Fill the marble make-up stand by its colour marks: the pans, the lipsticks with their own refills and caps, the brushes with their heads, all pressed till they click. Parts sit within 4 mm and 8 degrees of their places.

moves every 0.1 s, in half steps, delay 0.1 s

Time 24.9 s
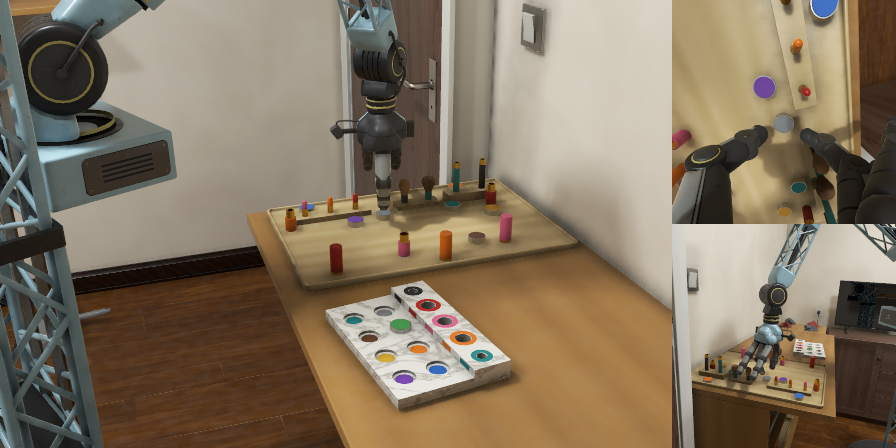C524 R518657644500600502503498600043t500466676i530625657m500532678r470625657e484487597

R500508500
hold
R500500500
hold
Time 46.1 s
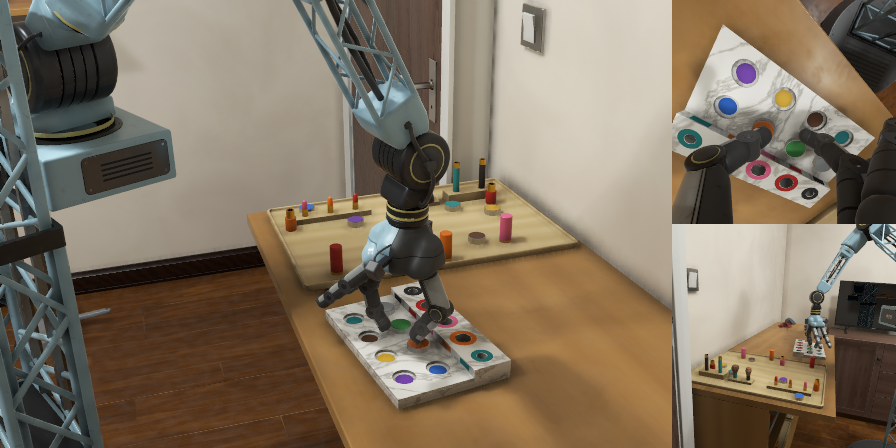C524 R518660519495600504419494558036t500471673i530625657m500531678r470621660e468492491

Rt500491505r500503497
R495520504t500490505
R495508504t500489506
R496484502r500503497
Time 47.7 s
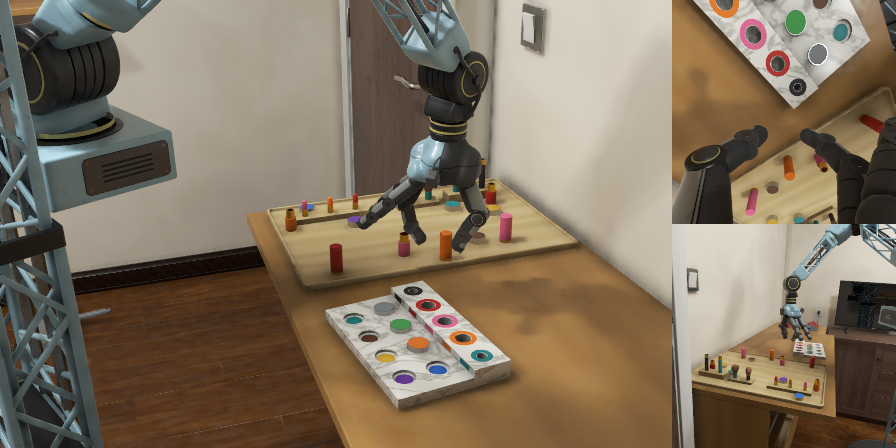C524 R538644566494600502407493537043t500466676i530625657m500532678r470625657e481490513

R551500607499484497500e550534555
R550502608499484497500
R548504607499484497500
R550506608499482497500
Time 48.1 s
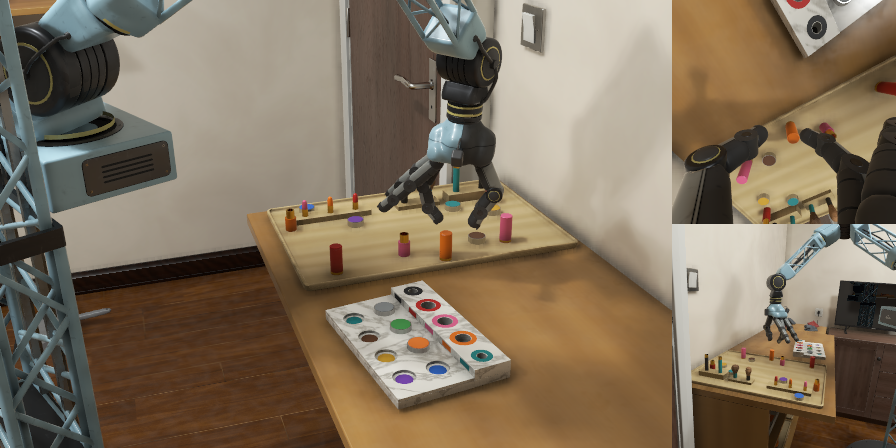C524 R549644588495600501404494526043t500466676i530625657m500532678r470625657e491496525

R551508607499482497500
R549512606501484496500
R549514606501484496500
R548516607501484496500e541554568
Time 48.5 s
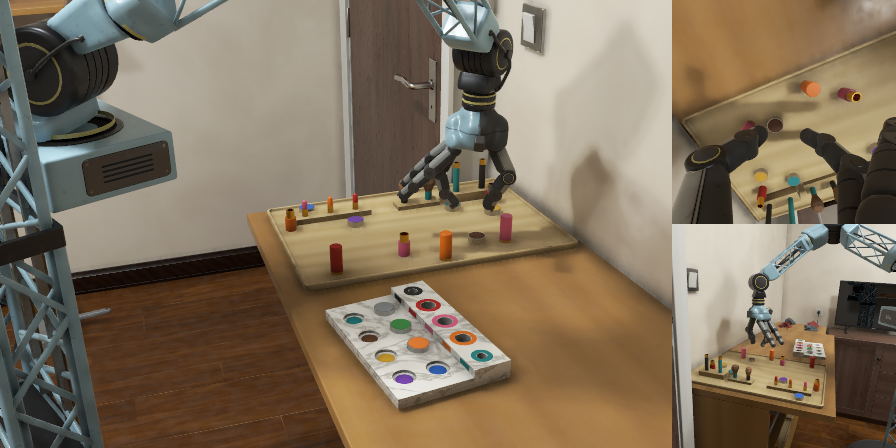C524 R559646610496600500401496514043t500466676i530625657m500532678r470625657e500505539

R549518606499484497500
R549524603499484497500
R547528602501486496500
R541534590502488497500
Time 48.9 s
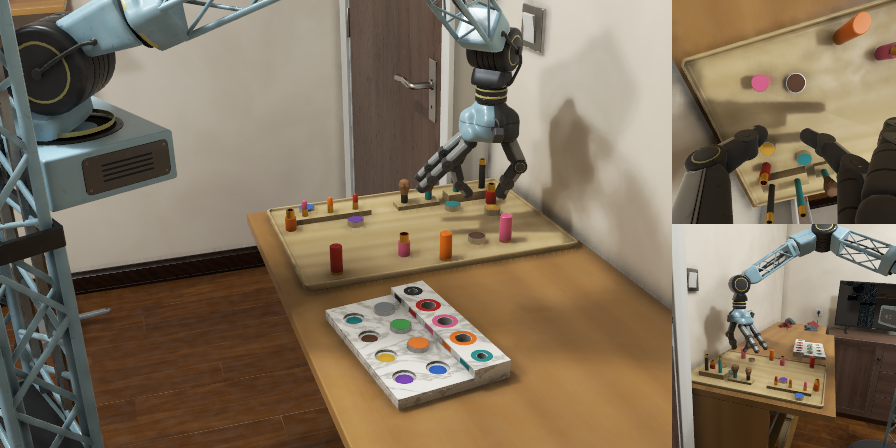C524 R569650631497600499400497503043t500466676i530625657m500532678r470625657e508517555

R533536573502488497500
R524536547
R513530528501496496500
R505520511
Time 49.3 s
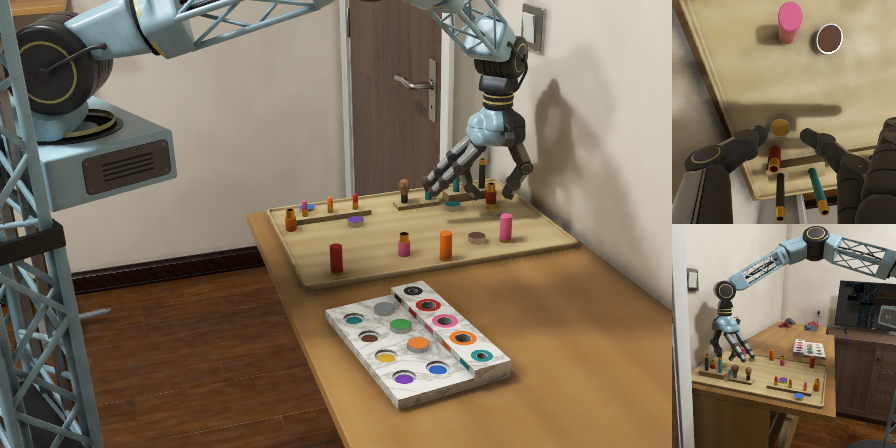C524 R575657645498600500400497496043t500466676i530625657m500532678r470625657e512529568

R502510501
hold
R500502500500500500500
hold
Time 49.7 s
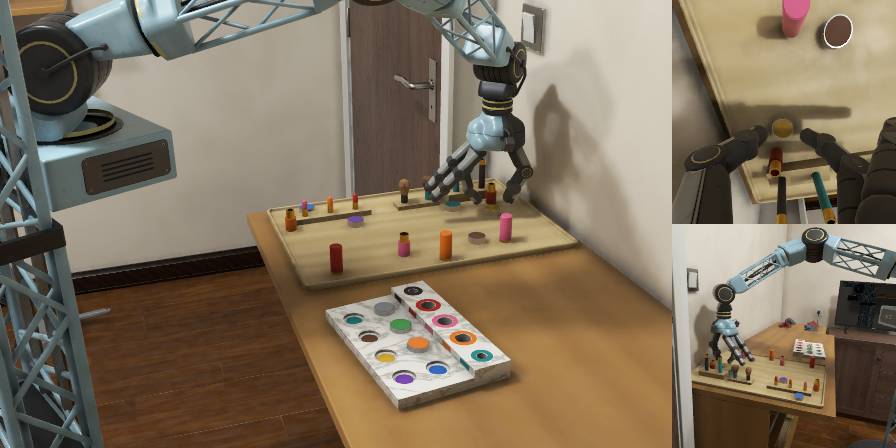C524 R575659646499600500400499496043t500466676i530625657m500532678r470625657e513531569

hold
hold
R499504502
R501512503
R502522504500498500500
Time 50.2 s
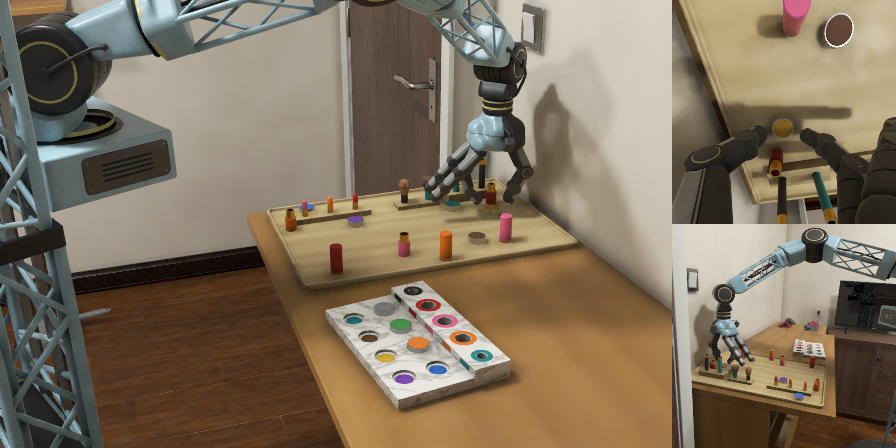C524 R575660646499600500400499496043t500466676i530625657m500532678r470625657e513531570

R502526501t500502500m500498500e506524499
R500522500t500505500m500495500
R501514498t500505500m500495500
R500506500t500505500m500495500
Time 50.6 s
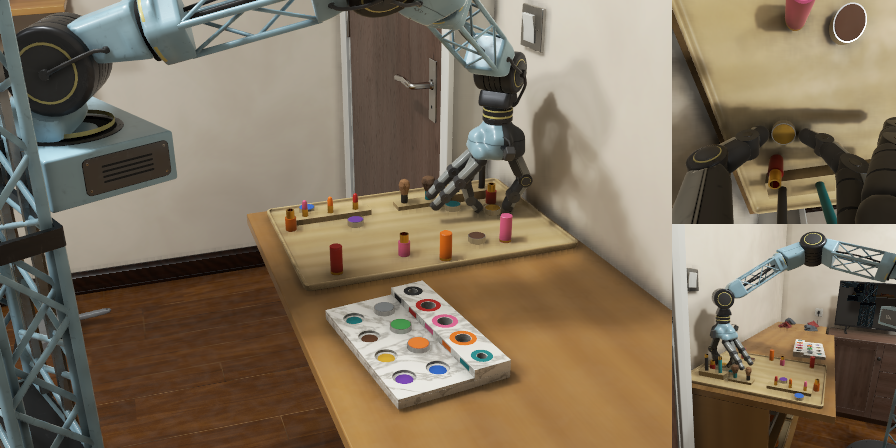C524 R576664646499600500400499495037t500469676i530625657m500529678r470625657e514535570

Rt500505500m500495500
Rt500501500m500499500
Rt500505498i500499501m500494498r500498502
Rt500508497i500495504m500489496r500493506
Rt500510497i500491508m500485495r500493506
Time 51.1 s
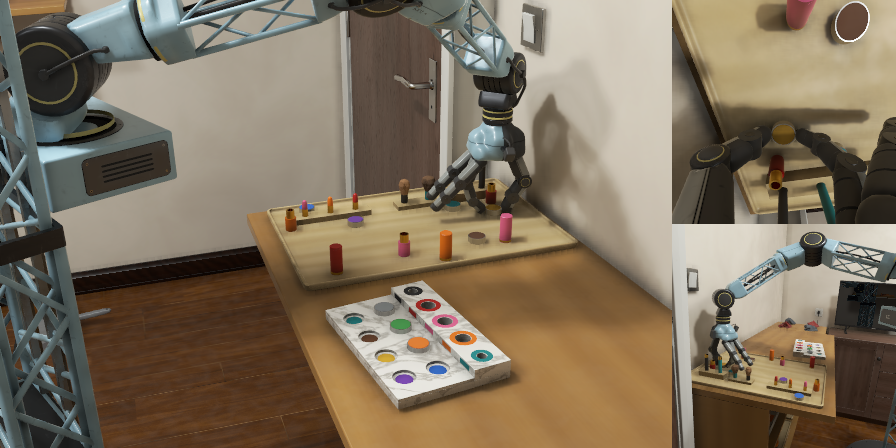C524 R576664646499600500400499495031t500471676i530624657m500525678r470624657e514535570

Rm500486496r500492506
R498494499i500492506r500492506
R498482499i500492506r500492506
R498460499i500492505r500492505
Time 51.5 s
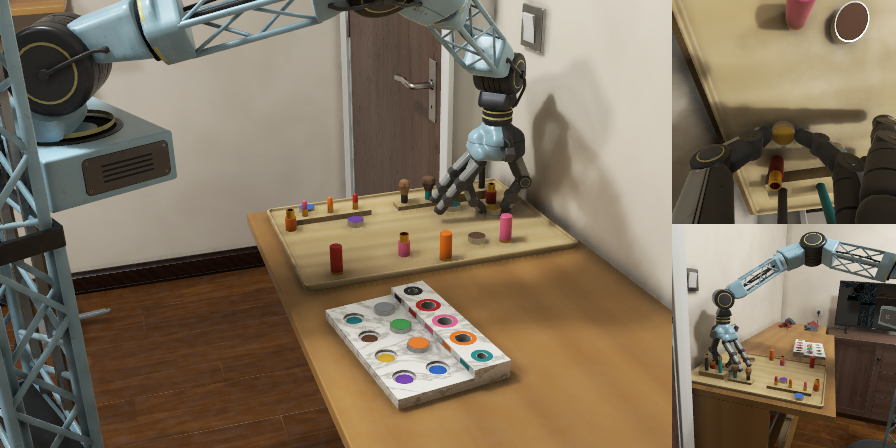C524 R576664646499600500400499495028t500472675i530615665m500524677r470615665e514535570

R496442492502502501500i500493505r500492505
R485438466502510501500i500495503r500492505
R470448434500516500500i500496503r500492505
R458460409499522502500i500499500r500493504
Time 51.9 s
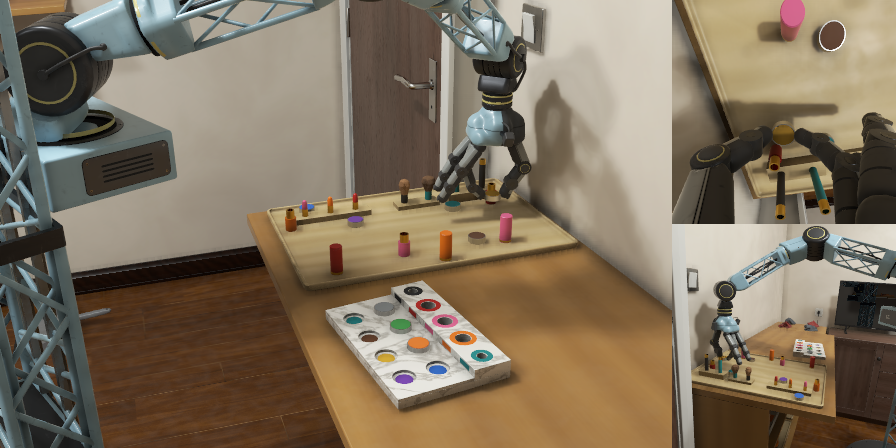C524 R574655644499600501400499497028t500473675i530607671m500524677r470605671e512527566

R452470400499524502500e472432421
R450478396501524503500i500502499
R451484394501524503500
R449486393501526503500
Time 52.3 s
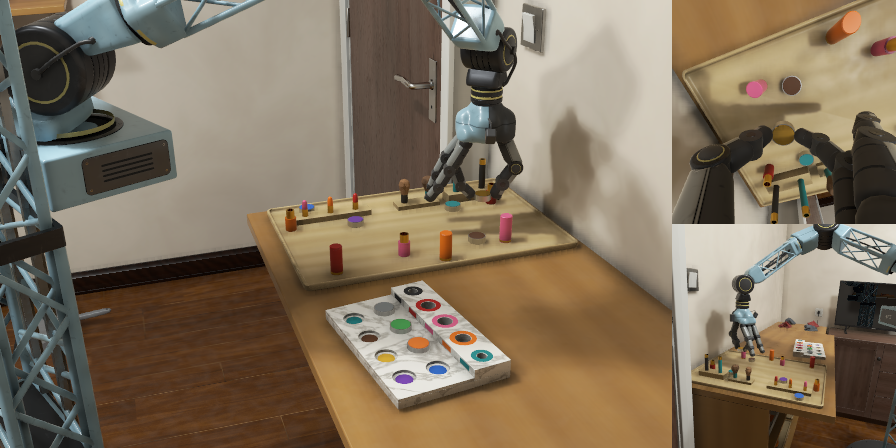C524 R565648624499600501401499513028t500473675i530602674m500524678r470599675e506512551

R450488396499526502500r500498500
R450490396499526502500
R448494395499524502500r500498501e457454439
R448496395499524502500
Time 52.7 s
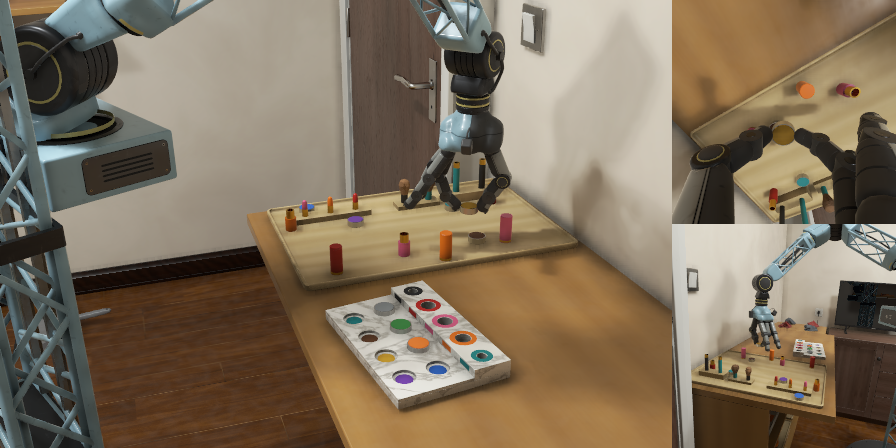C524 R555646603499600501405499531028t500473675i530606672m500524678r470597675e498500539

R449496393499524502500
R450496396502526501500
R450498396502526501500
R451500394499526502500
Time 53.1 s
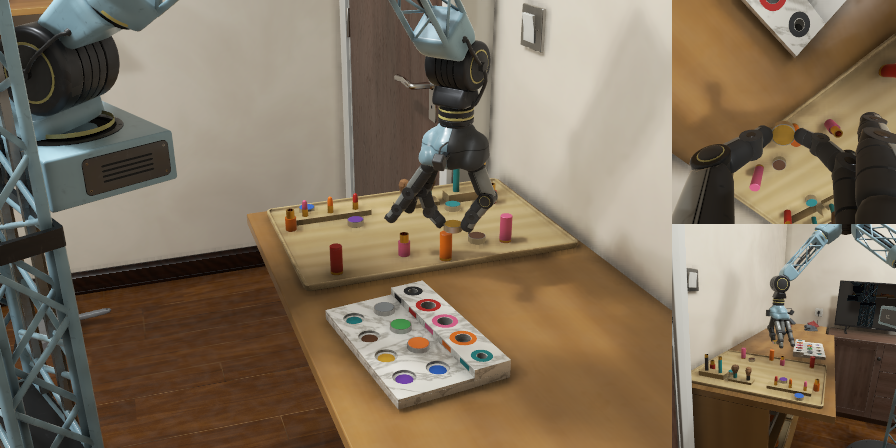C524 R545645581499600501412499548028t500473675i530606672m500524678r470596676e488491527

R451502394499524502500e455472453
R450502396499524502500e454476450
R449504393499524502500
R448506395499526502500
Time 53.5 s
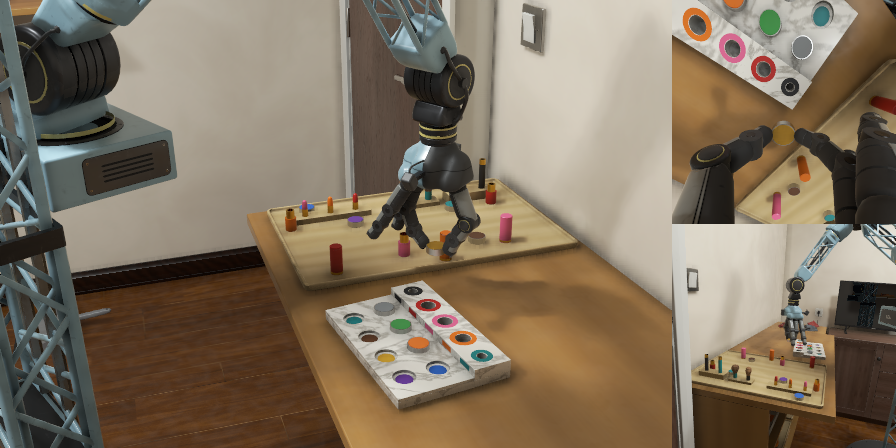C524 R534645560499600502422498563028t500473675i530606672m500524677r470596676e478484517

R448508398500526500500
R450510396500524500500
R450512396499524502500
R452516395499524502500
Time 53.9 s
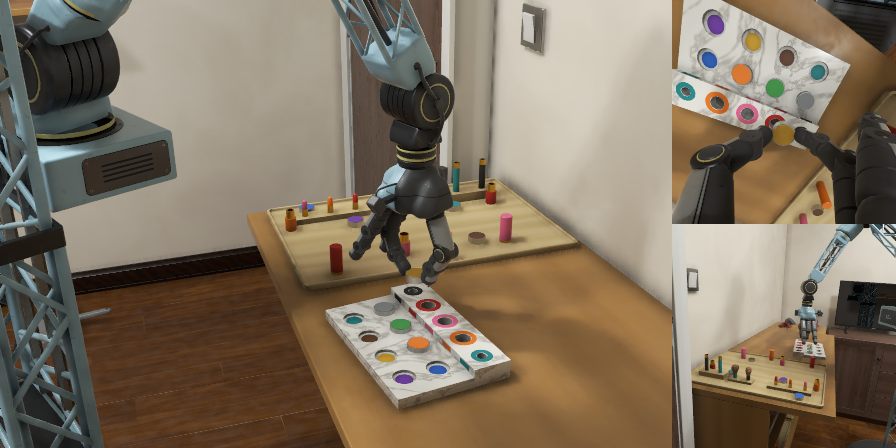C524 R524647538499600502435498576028t500473675i530606672m500524678r470596676e469480509

R452520400499524502500
R457524410500522500500
R463526427500518500500
R476526450499512502500e493514474
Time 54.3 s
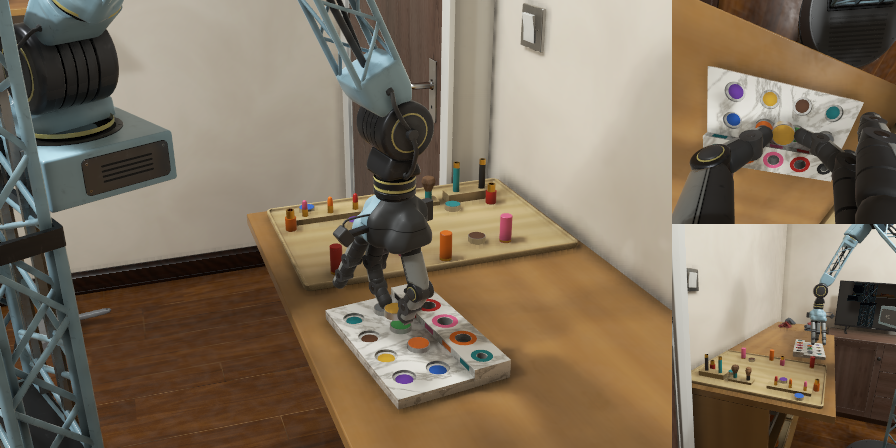C524 R515651518499600502448498585028t500473675i530606672m500524677r470596676e463480500

R484526470497508501500e504514483
R493518488e508510496
R498510496e506504502
Re503500502
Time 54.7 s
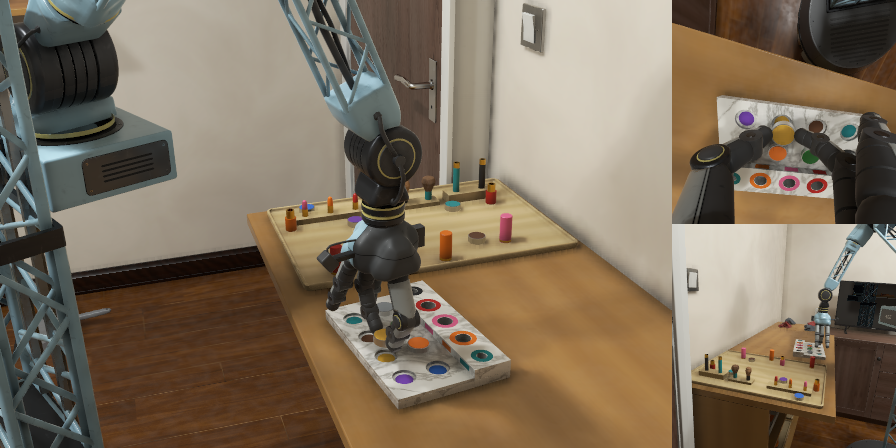C524 R511656511499600502454498589028t500473675i530606672m500524677r470596676e462483496

hold
hold
hold
hold
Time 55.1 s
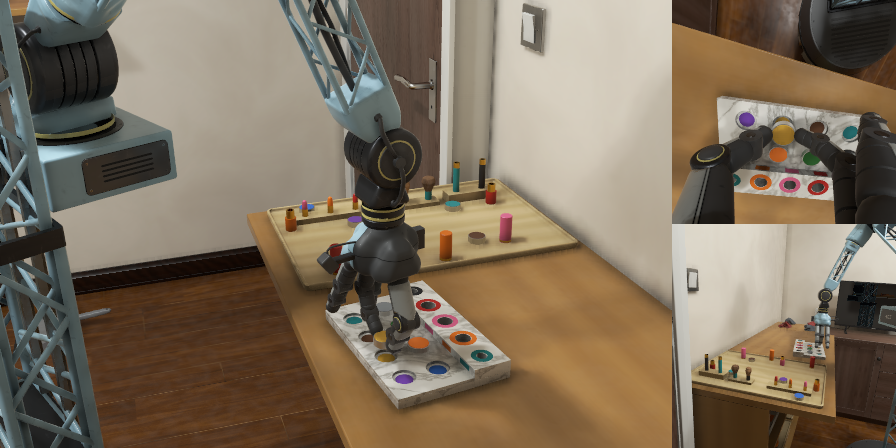C524 R511656511499600501454499589028t500473675i530606672m500524677r470596676e463483496

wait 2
R500514500
R502526501
R502526501499500497500
R502516501t500507498m500490497r500499500
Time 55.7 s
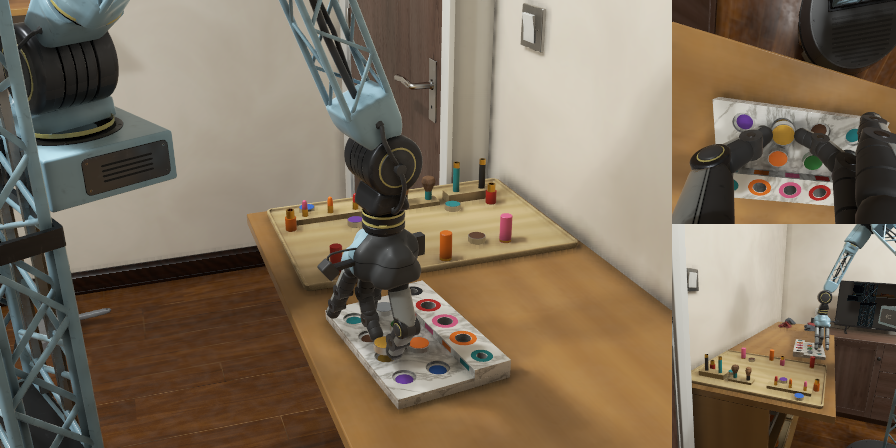C524 R511660511499600501454498589028t500473675i530606672m500524677r470596676e465485496

R500508500t500502499i500501500m500497499
R500506500t500499500m500501500r500501500
Rr500501500
Rt500499500i500500501
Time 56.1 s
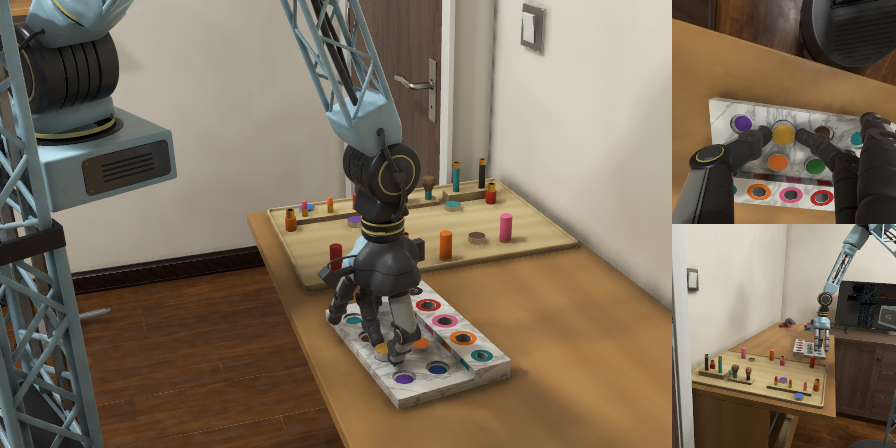C524 R511661511500600501454499589031t500472675i530606672m500526678r470596676e467486497

Rt500499500i500500501m500501500
Rt500497500i500499501m500503500
Rt500495500m500504500
Rt500495500
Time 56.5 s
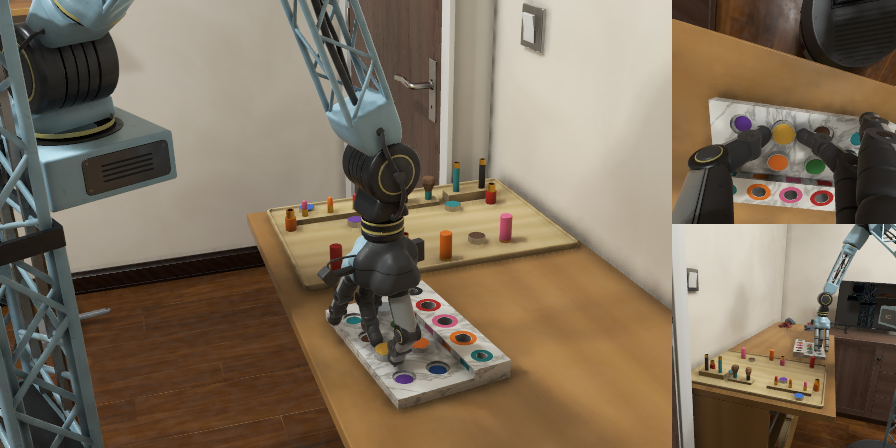C524 R511661511500600501454499589034t500470675i530605672m500528678r470596676e467486497

Rm500501500
hold
R500498500
R499488502502500501500t500501500
R496478507i500506496m500501500r500509495
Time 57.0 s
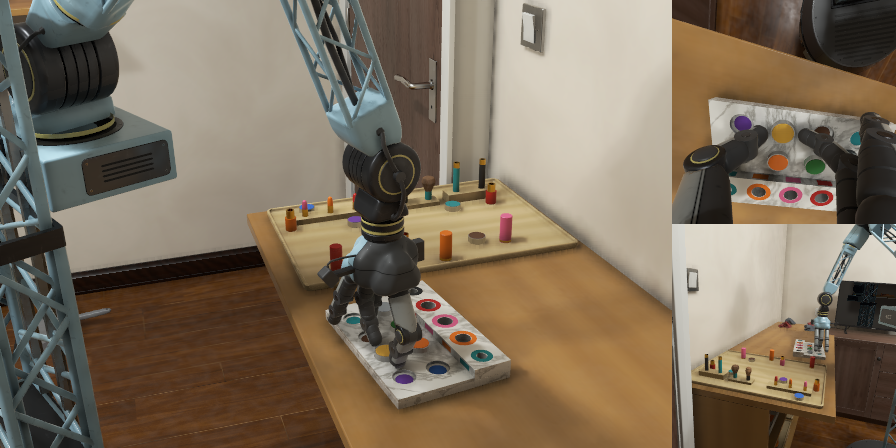C524 R511661511500600501454499589040t500466675i530606672m500530678r470596676e467486497

R489476517507500504500i500510493r500516491
R484482530511500505500i500513491r500520487
R483494532513500506500i500510492m500501500r500515489
R487504527511500505500i500509492r500513490
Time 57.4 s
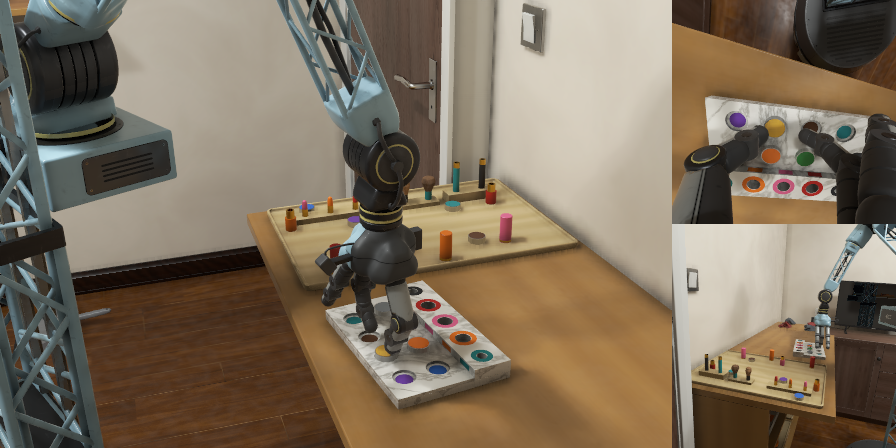C524 R509657514498600505454495589040t500467675i530615666m500530678r470610668e462485494

R492516516i500505496r500509493
R497524505i500505496
R499528502i500505496r500502498
R498534503t500498501i500504496
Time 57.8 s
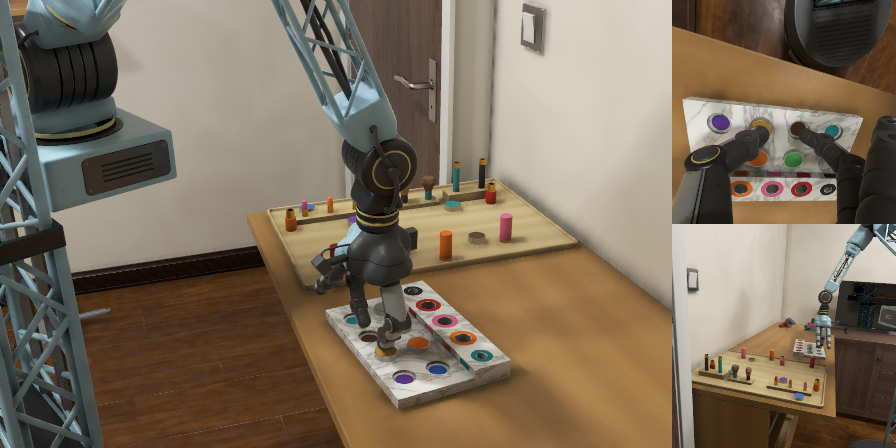C524 R508659517496600509454490588039t500468675i530620661m500531678r470624658e462487491

R497534505t500497502
Rt500495504i500503497
Ri500505496
Rt500493505
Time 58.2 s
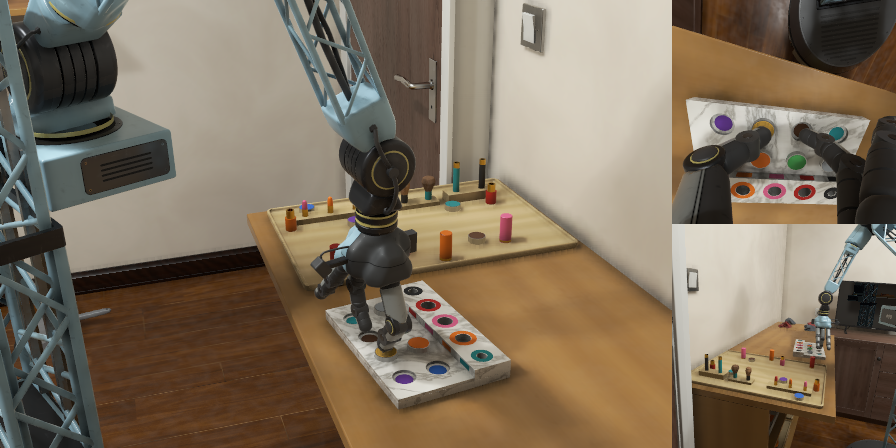C524 R508660517498600506454493589037t500471673i530621660m500531678r470624657e465486494

R496528507t500492505i500503498
R496520507t500492506
R497508505t500491506
R498486503
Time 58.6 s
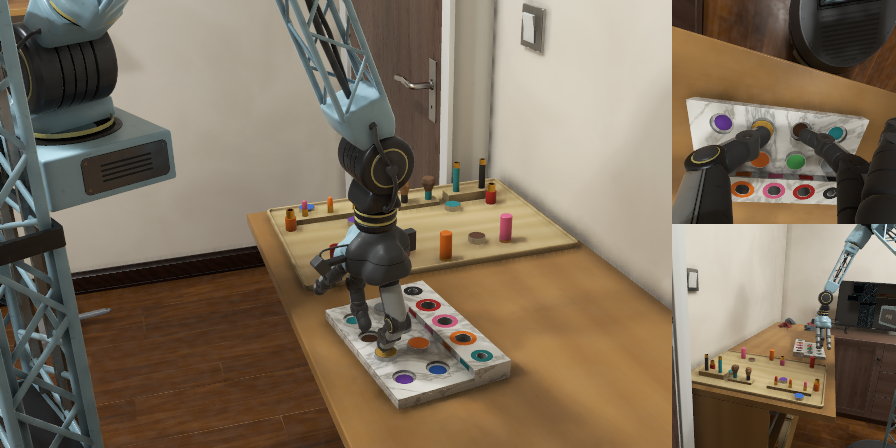C524 R508659517498600506454494589038t500469674i530625657m500531678r470625657e465485495

R502462508508498503500t500491503m500501500
R514446536506488502500t500496500
R526448573503476499500t500502498
R537466600500468500500t500504497
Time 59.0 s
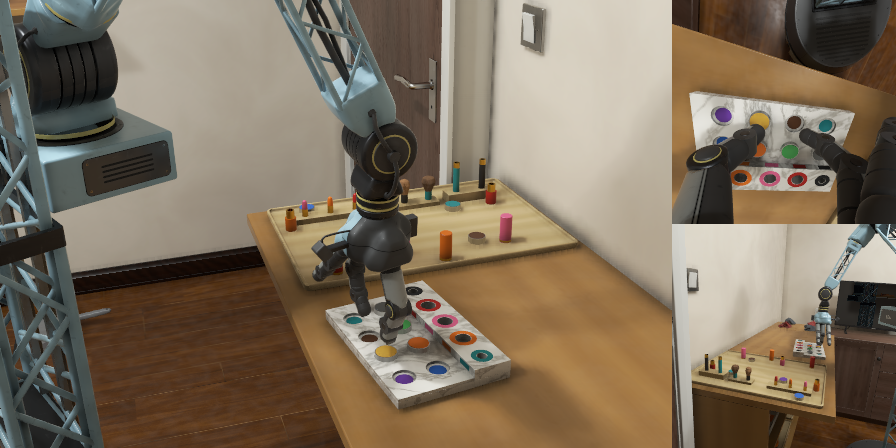C524 R508652520496600509451490587047t500461679i530624658m500531678r470625657e459483493

R540480612498464499500
R541486615498462499500
R541490615498462499500
R543494616500462500500
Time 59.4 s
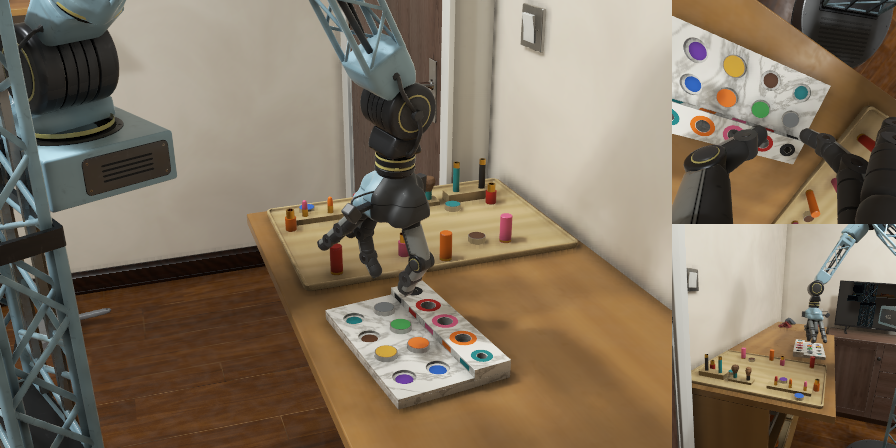C524 R516647541495600506432492572043t500465676i530624658m500532678r470625657e466481503

R540498616501464498500
R541498615499464497500
R538498615499462497500
R541500615499462497500e552532552
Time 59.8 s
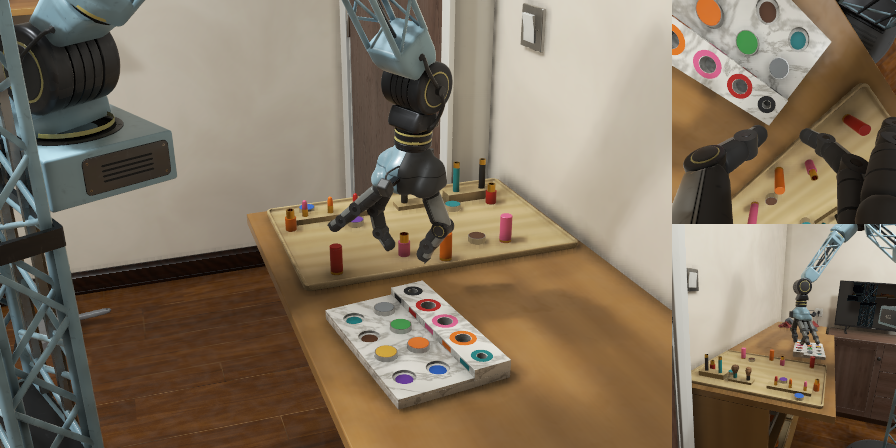C524 R524646565494600504415492552043t500465676i530624658m500532678r470625657e477485515

R542502613499462497500e552536552
R541504615499464497500e552538555
R541504615499464497500
R541506615501462496500
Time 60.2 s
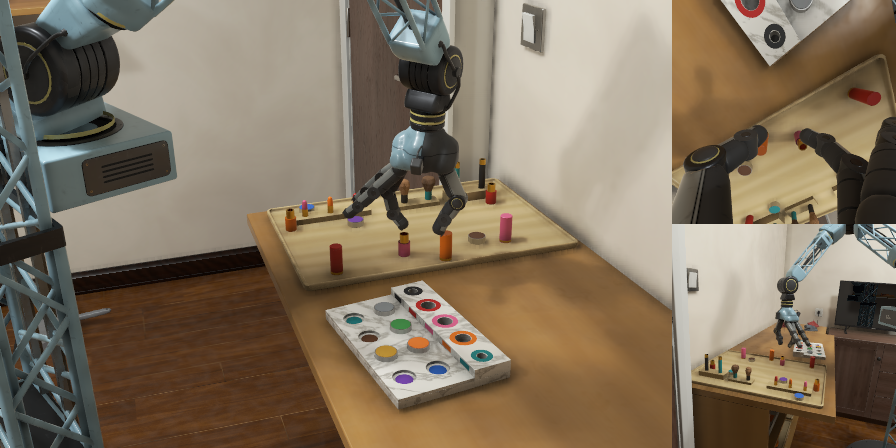C524 R533646588494600502404494527043t500465676i530624658m500532678r470625657e488492526

R539508613501462496500
R539508613501462496500
R539510613499464497500
R539512613499464497500e543556565
